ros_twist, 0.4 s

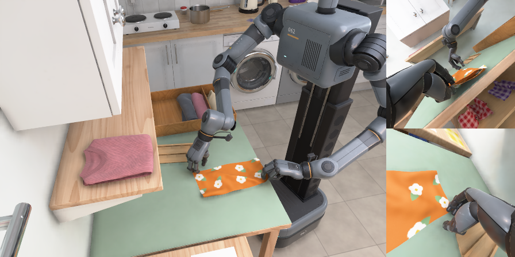R 598 2 839, -8 -10 -99, 95 29 -11, 25, tips 17 26 124, 25 67 125, 6 68 125, -13 40 66. L 395 186 845, 51 -38 -77, -64 43 -64, 0, tips 17 -41 122, 24 -57 124, 6 -56 123, -14 -43 56. Base. Camera 956 689 1699, -34 -69 -64, -88 47 -5

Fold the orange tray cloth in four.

right_twist: {linear: {x: 0.001, y: -0.001, z: 0.023}, angular: {x: 0.00, y: 0.00, z: 0.00}}
right_gripper: {position: 0.028}
right_thumb: {thumb_x: 0.000, thumb_y: 0.000, thumb_z: 0.000}
right_index: {index_x: 0.000, index_y: -0.001, index_z: 0.000}
right_middle: {middle_x: 0.000, middle_y: 0.000, middle_z: 0.000}
right_ring: {ring_x: 0.000, ring_y: 0.000, ring_z: 0.000}
left_twist: {linear: {x: 0.000, y: 0.000, z: 0.000}, angular: {x: 0.00, y: 0.00, z: 0.00}}
left_gripper: {position: 0.000}
left_thumb: {thumb_x: 0.000, thumb_y: 0.000, thumb_z: 0.000}
left_index: {index_x: 0.000, index_y: 0.000, index_z: 0.000}
left_middle: {middle_x: 0.000, middle_y: 0.000, middle_z: 0.000}
left_ring: {ring_x: 0.000, ring_y: 0.000, ring_z: 0.000}
cmd_vel: {linear: {x: 0.000, y: 0.000}, angular: {z: 0.000}}
